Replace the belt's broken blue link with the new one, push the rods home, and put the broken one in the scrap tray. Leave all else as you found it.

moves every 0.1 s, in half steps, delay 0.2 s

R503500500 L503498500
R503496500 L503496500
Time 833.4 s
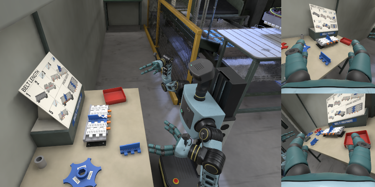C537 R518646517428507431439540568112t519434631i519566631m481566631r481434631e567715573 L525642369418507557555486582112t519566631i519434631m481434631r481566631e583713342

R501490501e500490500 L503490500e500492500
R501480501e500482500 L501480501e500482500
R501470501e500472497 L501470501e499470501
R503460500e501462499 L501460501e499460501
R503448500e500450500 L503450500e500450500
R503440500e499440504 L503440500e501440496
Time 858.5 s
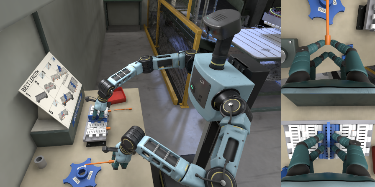C537 R440678436464593497490500599013t519485631i519515631m481514631r481485631e514621492 L479674360466593516491480597009t519512631i519486631m481494630r481506630e565635317

Ri500496500m500495500
Rt500504500i500496500m500495500r500504500
Rt500504501i500496501m500501500r500504501
Rt500504500i500495500m500501499r500504500
Rt500500499i500498499m500497499r500501500
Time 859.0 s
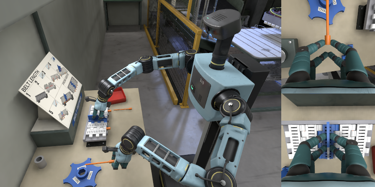C537 R440678436464593497490500599005t519490631i519510631m481510632r481489631e514621492 L479674360466593516491480597009t519512631i519486631m481494630r481506630e565635317

R501500501t500504498i500491496m500490497r500506497
Rt500507496i500485492m500484494r500512494
Rt500510495i500483491m500483492r500515492
R503496500t500509496i500484492
R503484500
R503470500
R503460503
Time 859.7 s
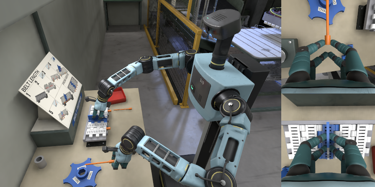C537 R440678436465593497490500599001t519491630i519508631m481508631r481492630e514621492 L479674360466593516491480597009t519512631i519486631m481494630r481506630e565635317

R503452508
R508448527500498500500
R513450551500496500500
R519464584500492500500
R524484611499490499500
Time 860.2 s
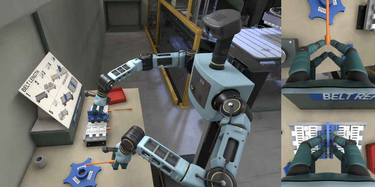C537 R441670438464593496489500599001t519491630i519508631m481508631r481491630e514617494 L479674360466593516491479597009t519512631i519486631m481494630r481506630e565635317

R528498627499490499500
R529504632499490499500
R529506632500488500500
R528506629501488499500
R528508629501488499500
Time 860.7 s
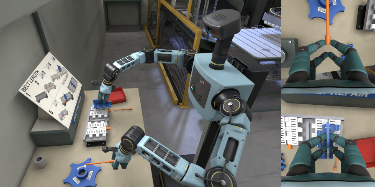C537 R445667461464593493482500598001t519491630i519508631m481508631r481491630e519616517 L479674361466593516491480597009t519512631i519486631m481494630r481506630e565635317

R528512629501488499500
R528518624500490497500
R527524617500490497500
R525532610501490499500
R522536601500492500500
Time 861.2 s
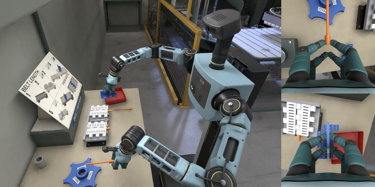C537 R451670488465593490474500597001t519491630i519508631m481508631r481491630e532617536 L479674361466593516491480597009t519512631i519486631m481494630r481506630e565635317

R519534587500494500500
R517530569501494499500
R512518542
hold
R503500506
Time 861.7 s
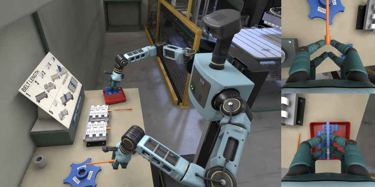C537 R455677508466593488468500595001t519491630i519508631m481508631r481491630e543618546 L479674361466593516491480597009t519512631i519486631m481494630r481506630e565635317

hold
R503498500
hold
hold
hold
R503498497499500501500
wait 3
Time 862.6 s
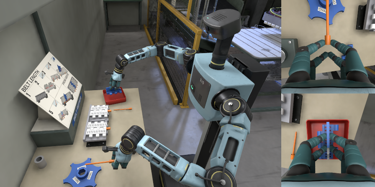C537 R455678509466593488468500595001t519491630i519508631m481508631r481491630e544618546 L479674361466593516491480597009t519512631i519486631m481494630r481506630e565635317

R501520499503500500500
R501542499
R503554500
R501552501503502500500
R501542501
R503532500 Lt500494498i500509497
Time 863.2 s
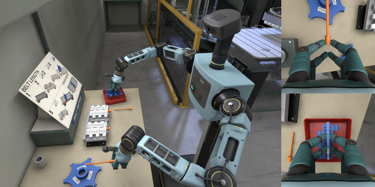C537 R455684509466594489468499595001t519491630i519508631m481508631r481491630e543620545 L479674361466593516491480597009t519512631i519486631m481494630r481506630e565635317

R504518498
hold
hold
hold
Rt500506498i500488495m500488495r500511495
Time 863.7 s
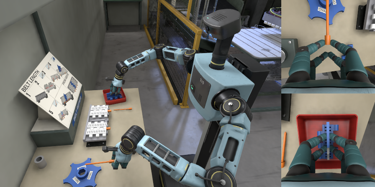C537 R455690509466594490469498595001t519492630i519508631m481508631r481491630e542622544 L479674361466593516491480597009t519511631i519486631m481494630r481506630e565635317

R501492501t500502499i500496498m500496498r500504498
R501468501t500499500i500501500m500501500r500499500
R501438499t500497500i500503500m500503500r500497500
R507418487t500495500i500505500m500505500r500495500
R511414471t500492500i500508500m500508500r500493500e496472502
R521438437t500495500i500506500m500506500
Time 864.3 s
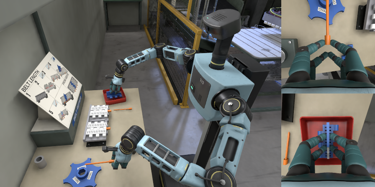C537 R455684509466594491469498595006t519489630i519511631m481511631r481489631e543620545 L479674361466593516491480597009t519511631i519486631m481494630r481506630e565635317

R532464406500502497500
R538486382t500499501
R541496373499504499500
R542498372
R544500373499504499500
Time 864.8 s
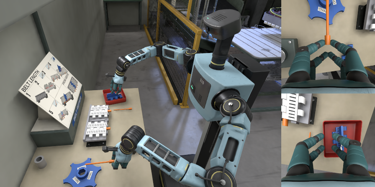C537 R460674492467594491470498595019t519483631i519517631m481517631r481483631e541617544 L479674361466593516491480597009t519511631i519486631m481494630r481506630e565636317

R545500372499504499500
R545500372
R542500372500504500500
R542500372e444506422
R544500373499504499500e447504416
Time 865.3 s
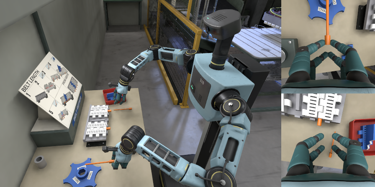C537 R470674462467594492473499596019t519482631i519518631m481517631r481482631e529620532 L479674361466593516491480597009t519511631i519486631m481494630r481506630e565636317

R544498373
R544500373499504499500
R544500373
R544500373
R544500373497504500500 L501498501501502501500
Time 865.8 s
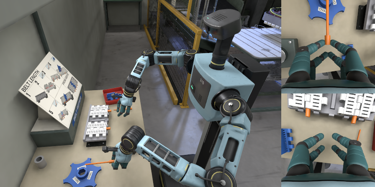C537 R478675437468594493475499597019t519482631i519518631m481517631r481482631e520621517 L479674360466593516491480597009t519511631i519486631m481494630r481506630e565635317

R544504376
R542508380497504500500
R541514387 L504498501500500500500
R537518394500502500500
R533520410500502500500
